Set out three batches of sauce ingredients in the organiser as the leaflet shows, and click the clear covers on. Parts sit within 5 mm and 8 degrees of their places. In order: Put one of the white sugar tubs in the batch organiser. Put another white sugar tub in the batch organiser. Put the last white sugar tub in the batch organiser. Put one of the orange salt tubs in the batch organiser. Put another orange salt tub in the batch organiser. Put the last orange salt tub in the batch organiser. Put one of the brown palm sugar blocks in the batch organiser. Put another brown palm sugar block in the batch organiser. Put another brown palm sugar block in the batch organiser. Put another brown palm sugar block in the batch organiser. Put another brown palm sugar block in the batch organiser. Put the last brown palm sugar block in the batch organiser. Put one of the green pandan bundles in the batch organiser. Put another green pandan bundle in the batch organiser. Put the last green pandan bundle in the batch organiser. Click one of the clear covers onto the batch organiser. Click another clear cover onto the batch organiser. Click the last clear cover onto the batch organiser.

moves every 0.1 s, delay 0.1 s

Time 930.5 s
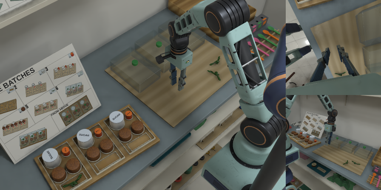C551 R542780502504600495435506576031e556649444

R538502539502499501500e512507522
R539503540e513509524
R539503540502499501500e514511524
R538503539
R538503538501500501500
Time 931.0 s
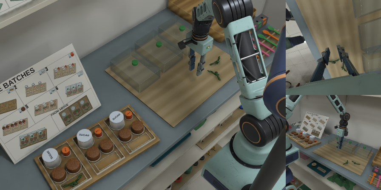C551 R564782524502600497434504575031e563655458

R538504538502499501500
R539505539502499501500
R537506538
R534507535502500501500e515519523
R529508530502499501500
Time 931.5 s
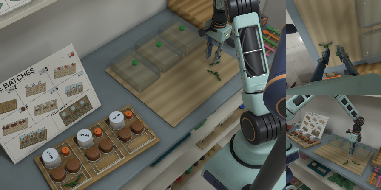C551 R582784542500600498433501574031e573664472

R523510522
R515512515
R507511507
R501508502
R500505500
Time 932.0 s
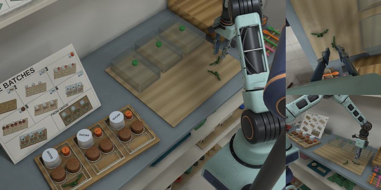C551 R589790549500600499432501574031e577671478

R500501500501500500500
R500500500
hold
hold
R500504500
R499509500
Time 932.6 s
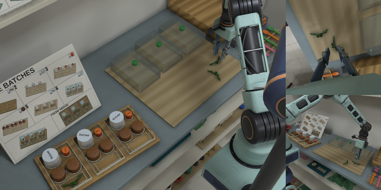C551 R589790549500600500432500574031e577671479

R499515500
R500518500
R500517499
R500514500
R500510500
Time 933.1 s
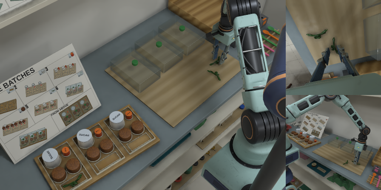C551 R589798549500600500432500574031e577676481

R500506500
hold
hold
R500502500500500500490
R500502500500500500490
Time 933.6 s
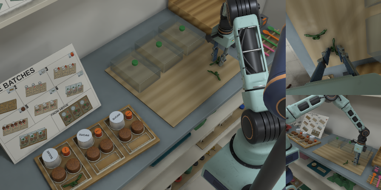C551 R589800549500600500432500574031e577676482

R500502500500500500484
hold
R500501500
hold
hold
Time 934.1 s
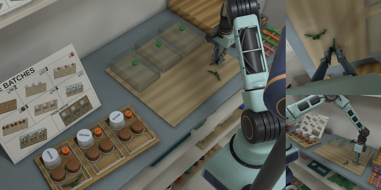C551 R589800550500600500432500574016e578676482

hold
R500497500
R500491499
R497483497
R493478493499501500500
R483479482499501499500e485481483
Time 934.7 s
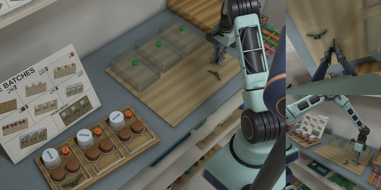C551 R588795548500600501433499574016e577671479

R473483470498501499500e479477478
R466486464498501498500e478476475
R465488461e479478473
R463491460498501499500
R464491460498501499500
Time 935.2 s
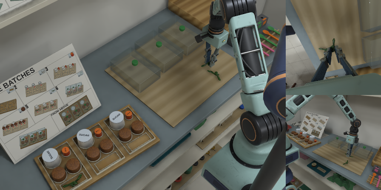C551 R572787531502600499434502575016e566659464

R464492461498501499500
R464493461498501499500
R463493460498501499500
R463493460498501499500e484490474
R463494460497501499500
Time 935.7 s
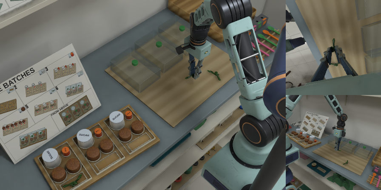C551 R550783507504600496436505576016e557651449

R463495460498501499500
R464495461498501499500
R463495460498501499500
R463496460498502499500
R463497460498502499500e488498477
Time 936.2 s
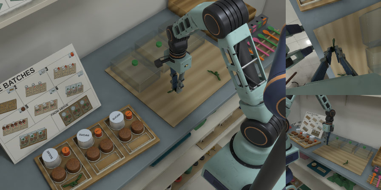C551 R531780487506600494437509578016e552647436

R463497459498501499500e487499478
R463498460498501499500
R463498460
R463499460498501499500
R463499460
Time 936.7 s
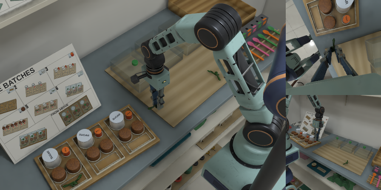C551 R511779465508599491439512579016e545647425

R463500460498501499500
R463500460
R463501460498501500500e484508483
R463503460498502500500
R463505460498502499500
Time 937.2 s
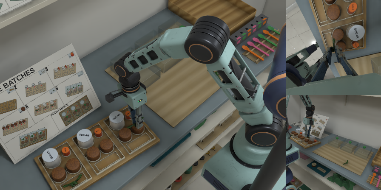C551 R490779443510599488441515580016e536651416

R464506461
R465508462499501500500
R469511465499501500500
R473514471498501500500
R481517480e484516492
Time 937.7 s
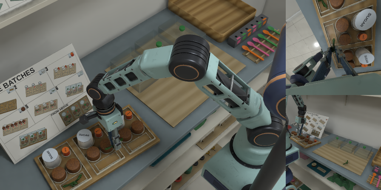C551 R472784422512598486443518580016e526660410

R488518488
R495514494
R499509498
R500505500
hold
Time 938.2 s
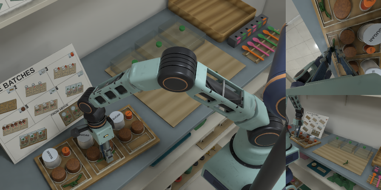C551 R467791418511598485444519581016e522665408

hold
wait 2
R500501500
R500503500500499500500
R499507500500498500500
R499510500500497500500
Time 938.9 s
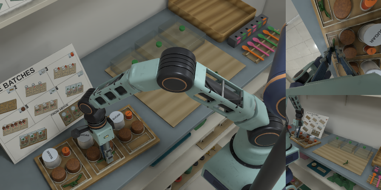C551 R467793418511598485442519579016e521666408

R499510500
R499508500
R500506500
R500504500500500501510
R500501500500500500505
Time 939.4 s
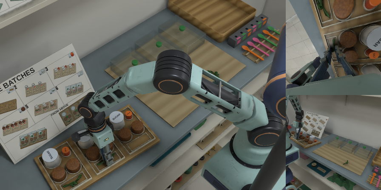C551 R466797417511598485441519579018e519668409

hold
R500500501
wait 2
R500497500
R500491500
R501482501
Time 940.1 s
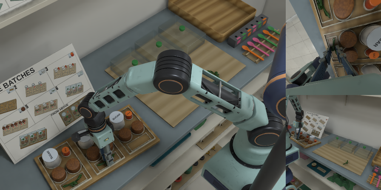C551 R467795418512598485441519579021e520667409

R503475503500501501510
R513472512500505501500
R524473522501510500500
R531478530501513500500
R535484534501513500500e525479508
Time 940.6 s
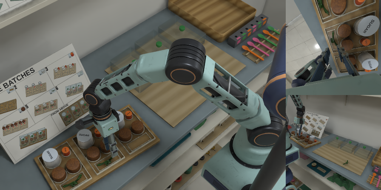C551 R474782425508599485449517585031e531655411

R538488537501514500500e524482508
R539491537502515500500e522484509
R539493537502515500500e521486510
R538495537502515500500e519489510
R539497538502515499500
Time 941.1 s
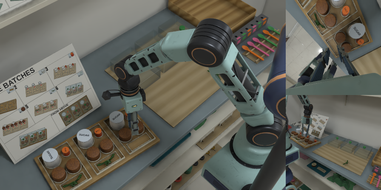C551 R497776447502599486478514596031e544646417

R539498537502515499500
R539498537502515499500
R539499538502515499500
R539500538502515499500
R539501537502514499500
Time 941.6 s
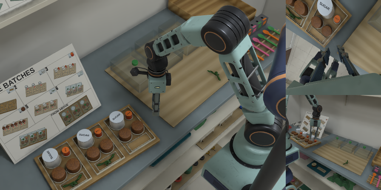C551 R519776467499599489506511599031e552643424

R539501537503514499500e505500512
R539502537503515499500e503502512
R539503537502516499500e502504516
R539503537502515499500e502505519
R539503538502515499500e502506520
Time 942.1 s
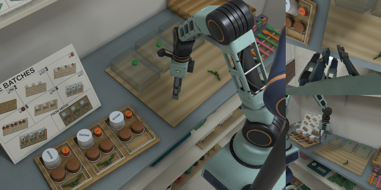C551 R538777486497600492532508595031e554644433

R539504538502515499500
R538505537502515499500
R539505537503515498500
R540506537502515498500
R539507537502514499500e501516528
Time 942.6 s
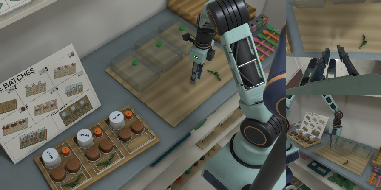C551 R560779506498600496557505582031e556650447

R539509537502515499500
R537509535502514498500
R534510532502513498500
R529511528502511499500
R521513520502508499500
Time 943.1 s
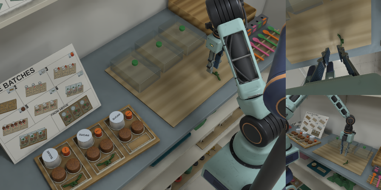C551 R580784525499600498577502564031e559660463

R514514514501506499500
R506512507
R502508502
R500504499
hold
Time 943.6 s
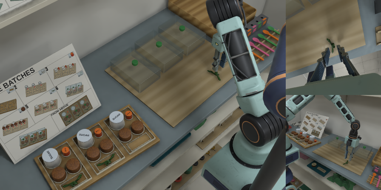C551 R586790530500600499581501559031e560665468

hold
hold
hold
R499504501
R499509501
R499516501
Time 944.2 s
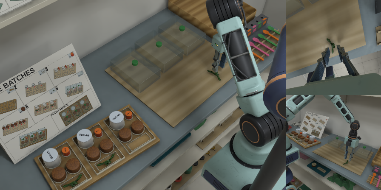C551 R585791530500600499581500559031e559666468

R499519501501500500500
R500518500e497510507
R501513500
R500509499
R500505500
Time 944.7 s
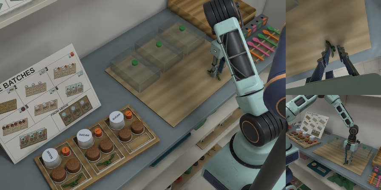C551 R585800531500600500581500559031e559670472

R500502500
hold
hold
R500502500
R500504500
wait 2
R500503500
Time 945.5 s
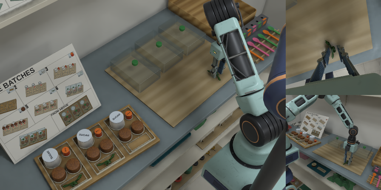C551 R585801530500600500581500559031e559671472

R500502500500500500490
R500502500500500500490
R500502500500500500490
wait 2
R500502500500500500490
R499501500500500500490
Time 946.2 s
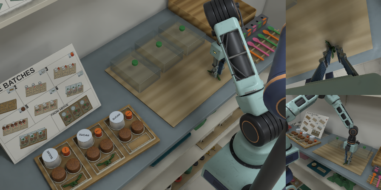C551 R585801530500600501581500559018e559670472

R500501500500500500495
hold
hold
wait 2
R500497501
R499492499500501499500
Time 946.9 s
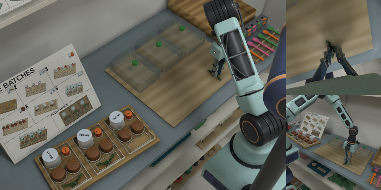C551 R585800531500600500581500559016e559670472

R493487493500504499500
R486485486500507499500
R478485478500511499500
R471485470501515498500
R467487466501517498500
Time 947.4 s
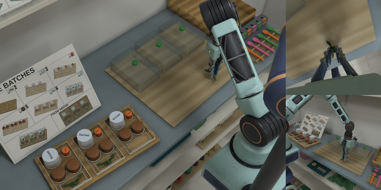C551 R576793521502600502590498544016e552662460

R466489464500517498500e472488462
R465490464500518498500
R464491463500518498500
R465492463500518498500
R466493464499518497500
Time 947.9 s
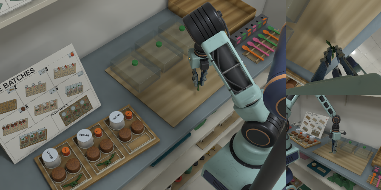C551 R556787501506600502599494512016e539656438

R464494463499519497500e477501459
R464495463500519498500e480503458
R464495463500519498500e484503459
R465495464499518498500e486505461
R465497464499518498500
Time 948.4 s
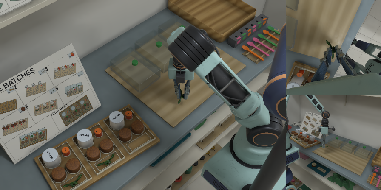C551 R535784479511599498596489474016e529657415

R464498463499518499500
R464497463499519499500
R464498463499519498500
R464500464498518498500e491512470
R464501463498518499500e492512472
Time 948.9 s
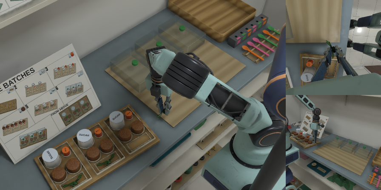C551 R517783460513599493582485445016e524662396

R465503463498518499500e494511476
R466505465498518499500e495511479
R468507468498517499500e495512482
R473510472499514500500e495511486
R481513479499510500500e494511491
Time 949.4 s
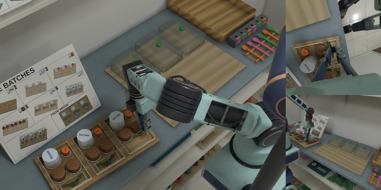C551 R499786442512598486561482423016e521669385

R488514487499507500500
R493513494
R498509499
R500505500
hold
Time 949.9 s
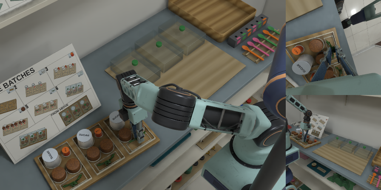C551 R496792438511598485556481419016e519673384

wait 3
R501501500
R501504500
R500507500
R500509500
R500509500500500501500
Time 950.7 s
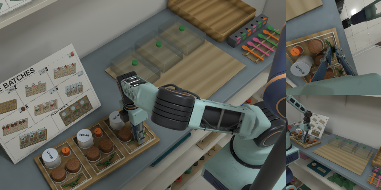C551 R496795438511598485556481419016e518674384

R500508499
R501505500
R500503500500500500510
R500501500500500500505
hold
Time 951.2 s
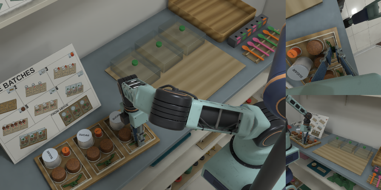C551 R496797438511598485556481420023e517675385

hold
hold
hold
R500496500
R500491500
R500482500
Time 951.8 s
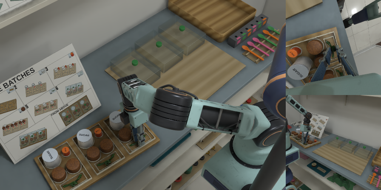C551 R496794438511598485556481419021e518674385

R500475502500499500500e509489496
R502473514500495500500
R505475529501490500520
R508480542502487500500
R509484549502484500500
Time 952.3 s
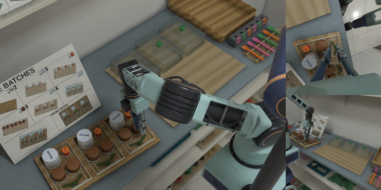C551 R498782449512599488566483427031e521668389

R510488551502483500500
R510490552502483501500e496501528
R510491552502482502500
R510492552503482501500
R509492552503483501500
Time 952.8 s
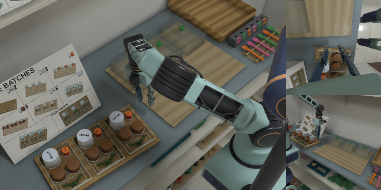C551 R504776481513599497589487456041e519667406

R509493553502483502500
R509494552502482502500
R510494553502482502500e503503534
R510495552502482503500e504505534
R510495553502482503500
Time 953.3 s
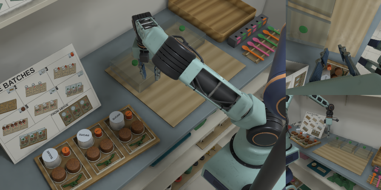C551 R510772510509600503599492487041e521669426

R510496552502483503500
R510496553502483503500
R509498552501482503500
R509498553501482503500
R509500552501483503500
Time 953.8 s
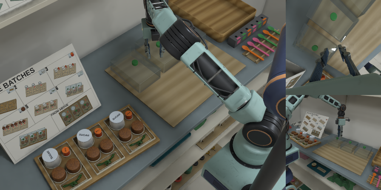C551 R515771536503600506598496517041e528675449

R509500551501483503500
R508503547501484503500e519523538
R507505539501486503500e517523533
R505509528501490503500e513520524
R503512519501494502500
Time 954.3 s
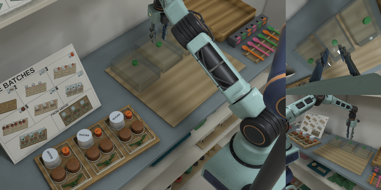C551 R519773560497600507590500544041e538687469

R501512510501497501500
R499509503
hold
hold
hold
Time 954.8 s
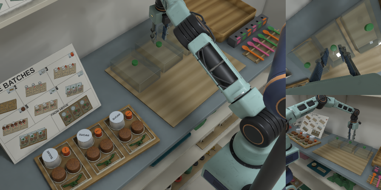C551 R519776561496600508589500546041e539690472

hold
R500500500
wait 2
R501503500
R502506499
R501511499
R500513500
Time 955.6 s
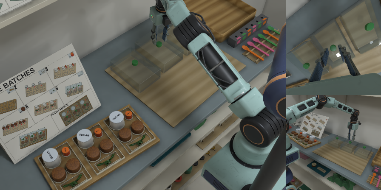C551 R520779561496600508589500546041e538691472

R501514500
R501511500
R500507500
R500504500
hold
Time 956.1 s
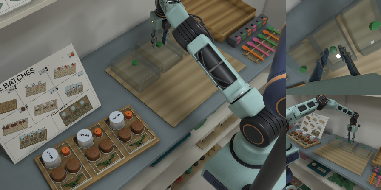C551 R520784561496600508589500546041e538693472

R500501500
R500500500500500500476
hold
hold
hold
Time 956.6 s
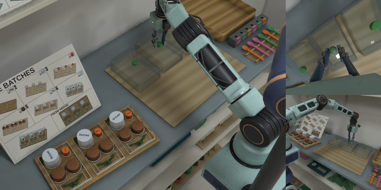C551 R520784561496600508589500546027e538693472

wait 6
R501500500
hold
hold
hold
R500496500
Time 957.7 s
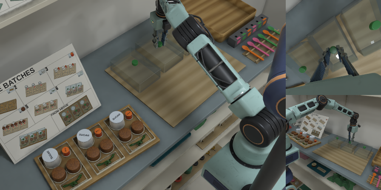C551 R520784561496600508589500546026e538693472

R500490500
R500479500
R499471499
R499463493
R500459485
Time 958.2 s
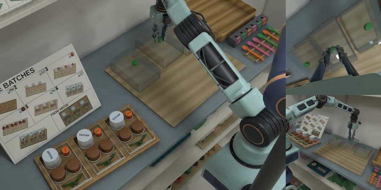C551 R520770559496600508589500546026e539686470

R500462469
R499472455500501500500e489459458
R498480448
R497484446499501499500
R495487446
